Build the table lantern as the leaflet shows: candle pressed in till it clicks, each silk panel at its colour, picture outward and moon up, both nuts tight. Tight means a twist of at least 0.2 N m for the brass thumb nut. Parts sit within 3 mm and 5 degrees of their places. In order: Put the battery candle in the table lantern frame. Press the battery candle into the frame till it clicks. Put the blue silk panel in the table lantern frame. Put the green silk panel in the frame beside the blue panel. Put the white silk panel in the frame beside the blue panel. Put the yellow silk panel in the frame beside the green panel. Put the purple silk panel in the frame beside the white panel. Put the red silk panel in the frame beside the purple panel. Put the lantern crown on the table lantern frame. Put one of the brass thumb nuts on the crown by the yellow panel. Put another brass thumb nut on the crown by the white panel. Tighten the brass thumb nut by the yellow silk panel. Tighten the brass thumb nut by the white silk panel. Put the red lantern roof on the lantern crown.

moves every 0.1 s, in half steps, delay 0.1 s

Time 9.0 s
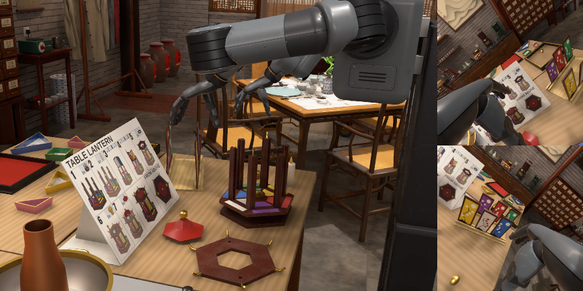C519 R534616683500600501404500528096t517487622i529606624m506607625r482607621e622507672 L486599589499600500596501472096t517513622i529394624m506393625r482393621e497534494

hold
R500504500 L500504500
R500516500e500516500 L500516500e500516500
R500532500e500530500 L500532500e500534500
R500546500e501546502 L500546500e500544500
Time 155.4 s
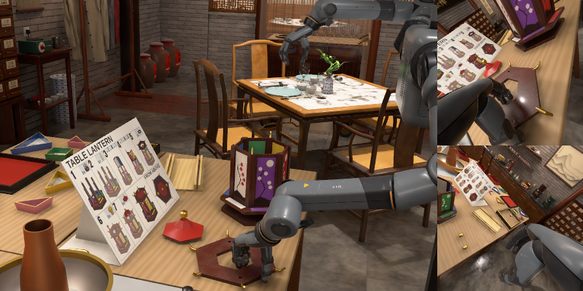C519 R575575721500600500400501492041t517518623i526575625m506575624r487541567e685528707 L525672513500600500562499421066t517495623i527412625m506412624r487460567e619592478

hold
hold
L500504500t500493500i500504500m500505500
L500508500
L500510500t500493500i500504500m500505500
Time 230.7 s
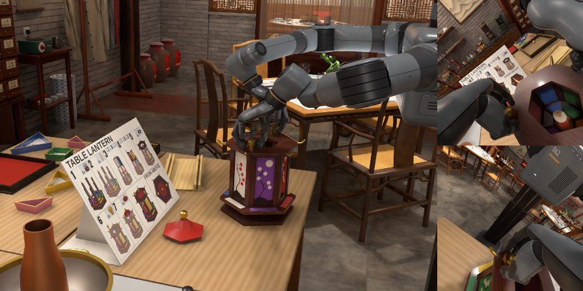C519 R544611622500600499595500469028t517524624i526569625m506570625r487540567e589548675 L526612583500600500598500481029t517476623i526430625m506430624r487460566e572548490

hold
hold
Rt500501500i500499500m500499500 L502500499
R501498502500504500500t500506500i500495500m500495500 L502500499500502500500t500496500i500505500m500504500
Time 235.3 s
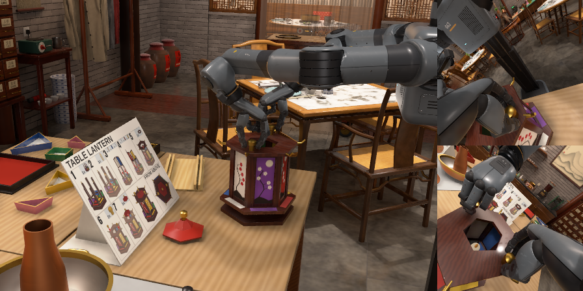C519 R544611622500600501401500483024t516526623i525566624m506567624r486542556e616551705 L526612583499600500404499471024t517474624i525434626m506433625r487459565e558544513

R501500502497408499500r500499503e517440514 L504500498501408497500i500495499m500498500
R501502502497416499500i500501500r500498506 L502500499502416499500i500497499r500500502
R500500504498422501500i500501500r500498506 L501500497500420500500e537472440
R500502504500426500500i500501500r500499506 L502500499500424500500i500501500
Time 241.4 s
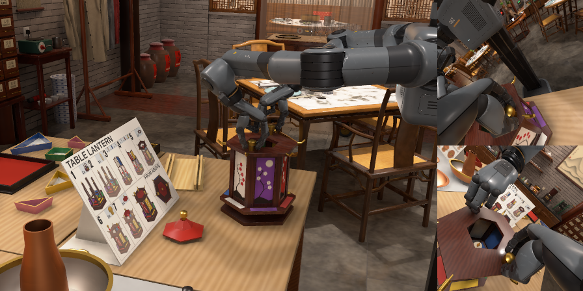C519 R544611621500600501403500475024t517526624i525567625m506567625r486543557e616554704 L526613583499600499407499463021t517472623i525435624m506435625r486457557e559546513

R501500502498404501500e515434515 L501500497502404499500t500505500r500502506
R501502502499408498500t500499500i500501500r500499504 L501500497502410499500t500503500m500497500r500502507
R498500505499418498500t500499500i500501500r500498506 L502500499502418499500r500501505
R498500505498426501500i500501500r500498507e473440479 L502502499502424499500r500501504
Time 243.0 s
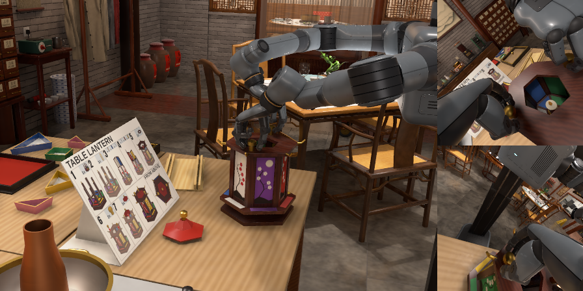C519 R544611622500600499589499454028t517524623i526569625m506569625r487540566e591548678 L526613583501600500594499465029t517476623i526431624m506431624r487460566e575548487

R500498500502464499500 L499498503499464503500
L501500502498490501500
L503500501
Rm500499500
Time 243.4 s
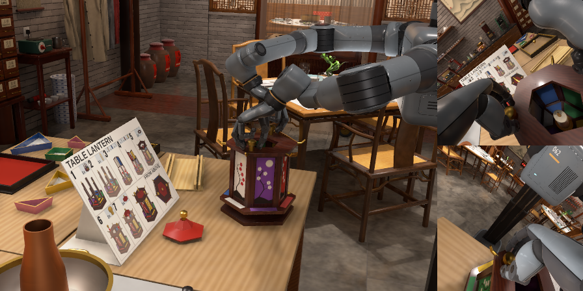C519 R544611622501600499595499469028t517524623i526569625m506569625r487540566e589548675 L526613583500600500598500482029t517476623i526431624m506431624r487460566e573550490

R500500500500502500500t500505500i499494500m500495500 L500500500500504500500t500495500i499505500m500506500
R498500501500506500500i499490500m500495500 L499500498500508500500t500493500i499507500m500507500
R500500500500510500500i500495500m500495500 L499500498500510500500t501490498i500504499m500505498r500500499
R500500500501510502500t500499500i500499500m500499500 L500500500500510500500t502478493i499509497m500508496r500500497
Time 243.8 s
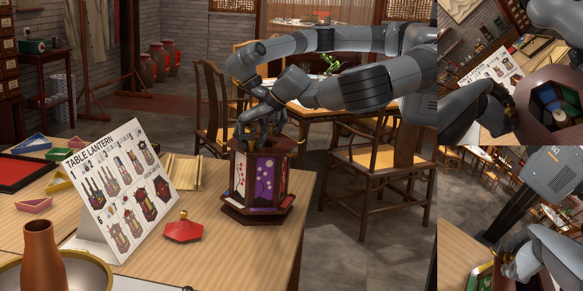C519 R544611622501600499594499465021t517527624i525564625m506565625r487540566e590548676 L526613583500600500597500477019t517472623i525436624m506437624r487460566e573550489

R500500500500510500500t502515496i499492497m500493497r500500499 L500500500500510500500t504466485i499514494m500513493
R500502500500510500500t504530489i499485495m500487494r500500497 L498498501500510500500t504467485i499515495m500514494r500500497
R498500501500520500500t505538482i498481492m500482491 L494494501500520500500t504469485i499517494m500513494r500500497
R500500500500536500500t505536484r500500497 L496492502501534502500t504471486m500513494r500500497
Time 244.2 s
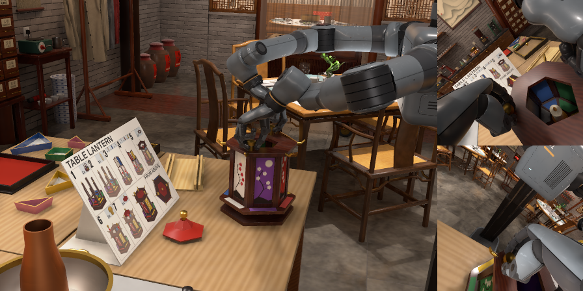C519 R544611622500600500590500455016t516530623i525563624m506564624r487541564e591549678 L526614583501600500594499467009t517465621i525439623m506440622r487460562e575549488

R500500500500546500500t505536483i498480492m500481491r500500497e518496531 L496492502501544502500t504470486r500500497
R501500502500548500500t505533486i499482493m500483492r500500497 L499492503501548502500m500514494r500500497
R501500502500536500500r500500497 L499492503503536501500
Rt506536483i498480492m500481491r500500497
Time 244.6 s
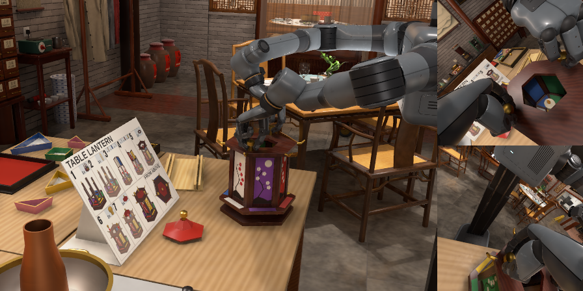C519 R544611622500600500571500430016t516530623i525563624m506564624r487541560e595548684 L526614582500600500580500440009t517465622i525438623m506440623r487460559e578545485

L500492504500504500500r500499499
Rt505529488i499484494m500485493r500501498 Lt504471487m500513494
Rt504525490i499486495m500486494 Lt503473488i499516494m500512494r500499499
Rt505527489i499485495r500501499 Lt502486495i499508497m500506497
Rt505531487i499483494m500484493r500501499 Lt500500499i500500501m500499500r500501501
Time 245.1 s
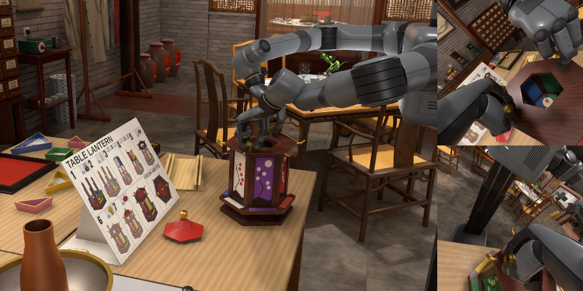C519 R544611622500600500570500429016t516530623i525563624m506564624r487541557e595548685 L526614582500600499579500439009t517465622i525438623m506440623r487459557e578545485

Rt506535485i498481493m500482492r500501499 L500490504t500501500i500499500r500501501
Rt505531487i499483494m500484493r500501499 Lt500501500i500499500m500498500
Rt505534485i498481493m500482492 L499486503t500501500i500498499m500498500
Rt506535483i498480492m500481491 L501478502t500501499i500497499m500498499
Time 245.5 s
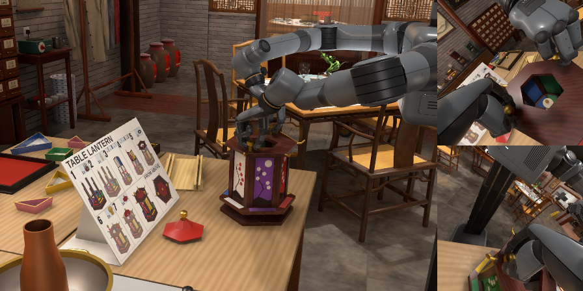C519 R544611622500600500570499429016t516530623i525563625m506564624r486543556e595548685 L526613583500600500579499439016t517469622i525436624m506437624r487460558e578545485

L501464502500506500500t500509500i501490500m500491499r500500503
R501500502t506535484 L503452501500514500500t500512501i501488501m500489500r500500505
L502454499500534500500i501492501m500490501r500500506
L502464499499558498500t500505501i500499501m500496501r500500505
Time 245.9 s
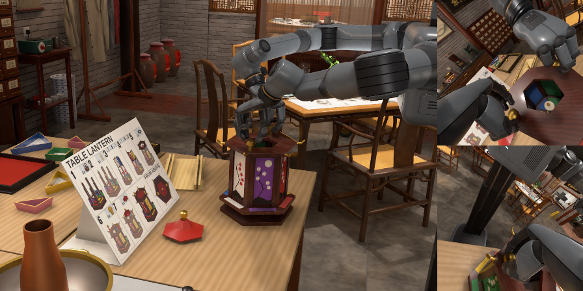C519 R544611622500600500570499429016t516531623i525563624m506564624r486543556e595548685 L526605583500600500574500433038t517480623i526424624m506426624r487460562e579539483

L499476498499574498500
Rt505532486i499482493m500483492 L499488498500580500500t500499500i500501500m500501500r500500502
Rt504525491i499486495m500486494 L500498500500582500500
Rt505527490i499485495m500485494 L503500501499586498500
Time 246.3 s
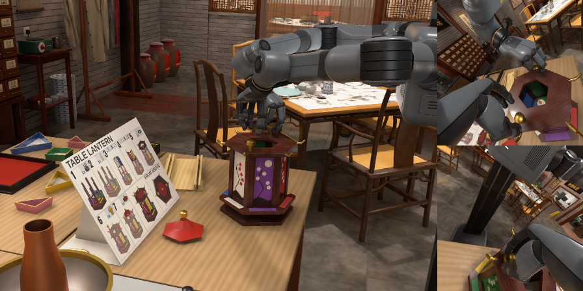C519 R544611622500600500570499429016t516530623i525563624m506564624r486543556e595548685 L526600582499600499529500404041t517482624i526425625m506424624r487460566e578536485

Rt505530488i499483494m500484493 L503500501501588497500
Rt506534485i498481493m500482492 L503500501501572497500e467520534
L503500501501546497500
Rt506535484 L503500501499524498500
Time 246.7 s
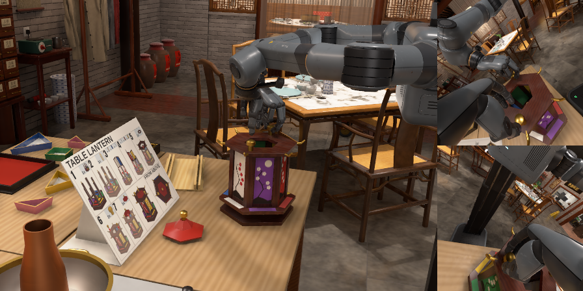C519 R544611622500600500570499429016t516530623i525563625m506564624r486543556e595548685 L526600583499600500473500404041t517482623i526425625m506424624r487460567e571540492

Rm500481491
hold
hold
L498516501500498500500t500498500i500502500m500501500
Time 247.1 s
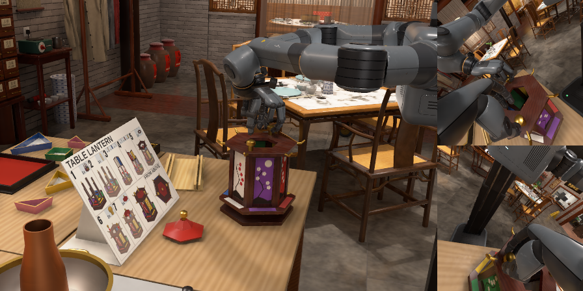C519 R544611622500600500570500429016t516530623i525563625m506564624r486543556e595548685 L526600582500600500467500406041t517482623i526425625m506424624r487460567e570540493

L496532500t501490498i500506499m500505499r500500498
Rt506534485m500482492 L496542500498498501500t500497500i500502500m500501500r500499500
L496540502t501490498i500505499m500505499r500500499
Rt505531487i499483494m500484493 L498534501500498500500t500504501i500498500m500500501r500500501
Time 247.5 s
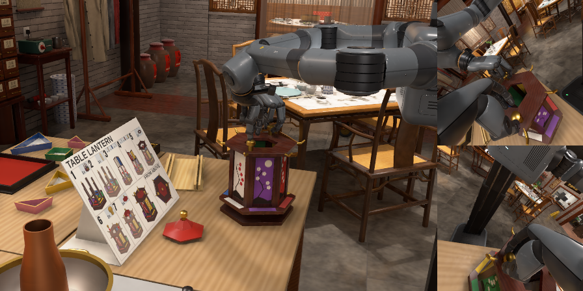C519 R544611622500600500570499429016t516530623i525563625m506564624r486543556e595548685 L526607582500600499468499405032t517476623i526428624m506427624r487460566e570543493

Rt505532486i499482493m500483492 L500522500
Rt506533486m500482492 L500510500
Lm500499500
Rt505530488i499483494m500484493
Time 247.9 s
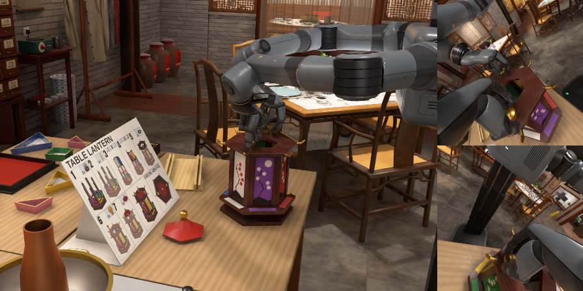C519 R544611622500600500570499429016t516530623i525563625m506564624r486543556e595548685 L525611582500600500469500405035t517479624i526427624m506428625r487460566e570545493

Rt506533486i498481493m500482492 L501500502
hold
hold
Rm500483492
L502498504
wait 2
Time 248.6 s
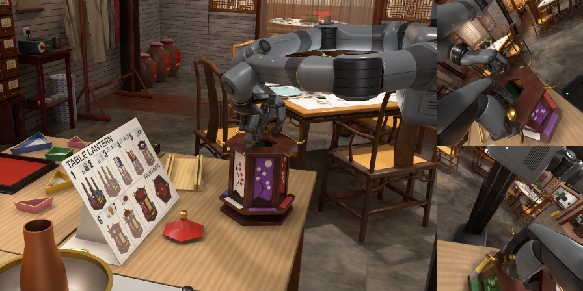C519 R544611622500600500570499429016t516530623i525563625m506564624r486543556e595548685 L526611583500600500469500405036t517479624i526427624m506427625r487460566e570545493

L500500500
hold
L500500500500502500500t500494500i500504500m500506500
L501500502500506500500t500488500i499510500m500511500
L501500502500510500500t500488500i499511500m500512500
L501500502500510500500t500496500i499507500m500506500e492496508
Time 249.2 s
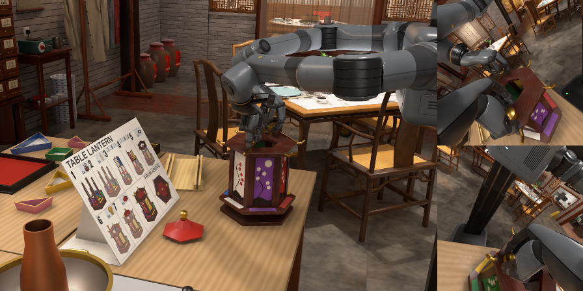C519 R544611622500600500570500429016t516530623i525563625m506564624r486543556e595548685 L526611582500600500466500406022t517472624i525434624m506435625r487460566e569545494

L501500502500510500500t500502499i500502500m500500499
L500500500500510500500t501484495i500505498m500508496r500500499
L500500500500512500500t503469488i499512495m500514493r500500497
Rt506532486i499482493 L500500500500512500500t504460482i499518493m500520491
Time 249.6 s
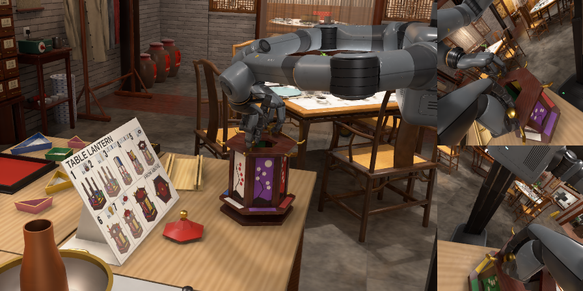C519 R544611622500600500570499429016t516530623i525563625m506564624r486543556e595548685 L526611582500600500459500409018t517471623i525437624m506437625r487460566e568545496

L501498502500508500500r500500497
Lr500500497
Lr500500497
Lm500520490r500500497
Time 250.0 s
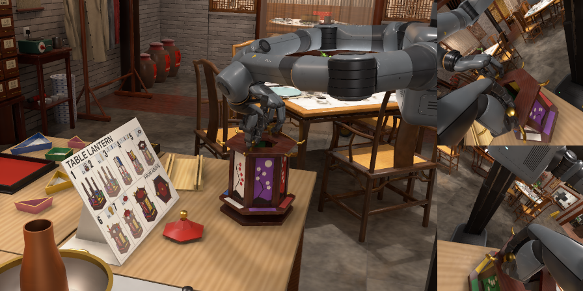C519 R544611622500600500570499429016t517530623i525563625m506564624r486543556e595548685 L526611582500600500455500411016t517470623i525438624m506437625r487460562e568545496

hold
R501500502500514500500 L499498503500510500500t504465484i499516494m500519491r500499497
R501500502500536500500e517490525 L499498503500524500500
R501500502500550500500 L501498502500534500500
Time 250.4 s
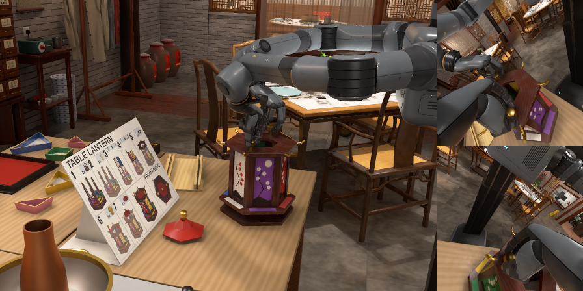C519 R544611622500600500565500424016t517530623i525563625m506563624r486543556e597547687 L525611582500600500450500413016t517470623i525438624m506437625r487459558e566546498

R501500502501554502500 L501498502500538500500t504466485i499515494m500518491r500499499
R501500502498556501500 L499498503498538501500
R501500502498556501500 L499498503498538501500r500499499e483502531
R500500500500556500500 L501498502500538500500t503466485
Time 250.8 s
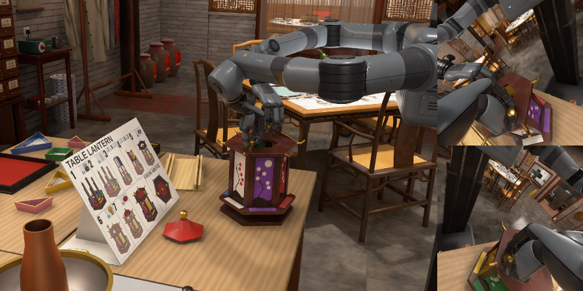C519 R544611622500600499530499405016t517530623i525563625m506563624r486543556e604545695 L525611582500600500429499430016t517470623i525437624m506437625r487458557e563548504

R500500500500556500500e530474528 L499498503500538500500
R501500502501556502500 L499498503500538500500
R501500502501556502500 L501498502500538500500
R501500502500556500500 L501498502500538500500
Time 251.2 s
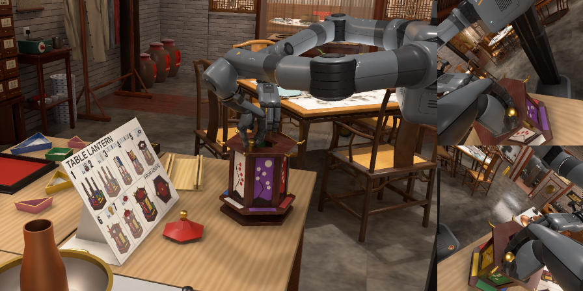C519 R544611622500600500489500401016t517530623i525563625m506563624r486543556e610540701 L525611582500600500412500452016t517470623i525438624m506437625r486457556e560549511

R501500502500556500500 L499498503500538500500
R501500502501556502500e519470509 L499498503500538500500
R501500502501554502500 L501498502498538501500
R501500502500554500500 L501498502498538501500
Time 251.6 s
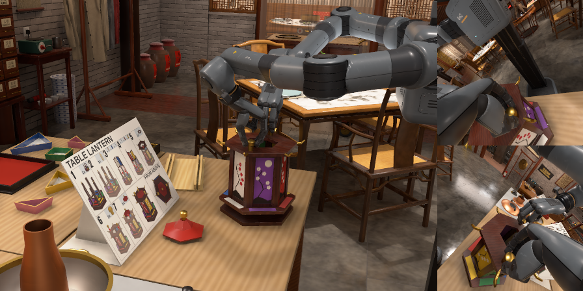C519 R544611622500600500450500413016t517530623i525563625m506563624r486543556e615535704 L525611582500600500402500478016t517470623i525438624m506437625r486457556e558551517

R501500502500556500500 L501498502500538500500e493494525
R503500501500556500500t504533486 L501498502500538500500
R500500500500556500500 L501498502500538500500e493488525
R500500500500556500500 L502498504500538500500e492482527
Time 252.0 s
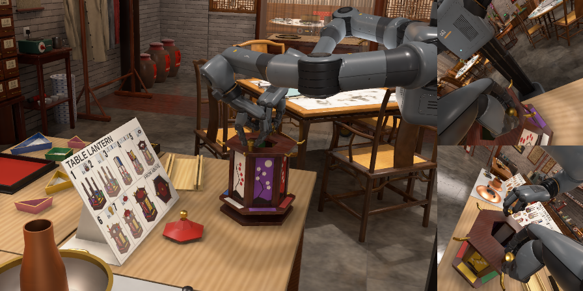C519 R544611621500600500420500440016t517530623i525563625m506563624r486543556e616539705 L525611582500600500400500506016t517470623i525438624m506437625r486457556e556549522

R501498502501556502500t504530488i499483494m500485494 L502498504500538500500e494474522
R501498502501556502500t504524491i499486495m500487495 L501500502500538500500e495474524
R499498503500556500500t504523492i499487496m500488495 L503500501500538500500e497472523
R499498503500544500500t505524491i499487495m500487494 L503498501500528500500
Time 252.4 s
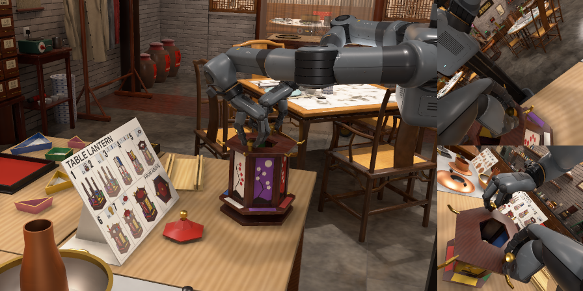C519 R544611621500600500403500477017t515530623i525562625m506564625r486543556e613545703 L525611582500600500406500534016t517470623i525438624m506437625r486457556e555544527

R499498503500522500500t506527490i499486495m500485494 L503498501498514501500t503465484i499516494m500519491
Rt508530488i499485494m500484493
R502498504t508533486i499484494m500483492
Rt509533486
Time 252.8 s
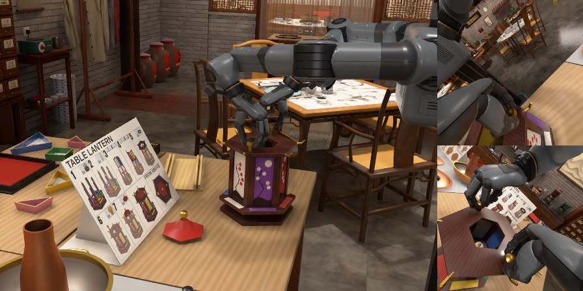C519 R544611621500600500400500492016t514529623i525562624m506564625r486543556e612546702 L525611582500600500410500543016t517470623i525438624m506437625r486457556e555543528

R501500502
hold
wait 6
R501498502500496500500t507524492i499488496m500488495 L503500501500496500500t502475490i499511496m500514494
R502498504500490500500t502507499i500497499m500496499 L503500501500484500500t500492498i500503499m500504499
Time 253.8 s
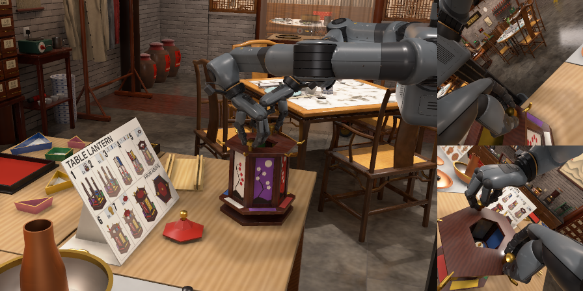C519 R544611621500600500400500490016t514529623i525562624m506563625r486543556e612546703 L525611582500600500409500542017t517470623i525438624m506437625r486457556e555543528

R502500504500470500500t500499500i500501500m500501500 L503500501501452502500t500501500i500499500m500499500
R502500504500450500500i500501500m500501500 L503500501500418500500t500501500i500499500m500499500
R503500503500440500500t499499500i500501500m500502500 L503500501500402500500t500501500i500498500m500499500
R503500501500438500500t499498500i500501500m500502500 L502500499500400500500t501501500i500498500m500498500
